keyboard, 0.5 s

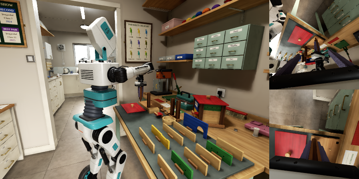R 68 350 1354, 0 100 0, 94 0 34, 26. L -131 146 1418, 66 68 -31, 42 0 91, 128. Base. Camera 1240, 0 20 98, 100 0 0

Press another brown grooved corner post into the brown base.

R> d1 f8 x26
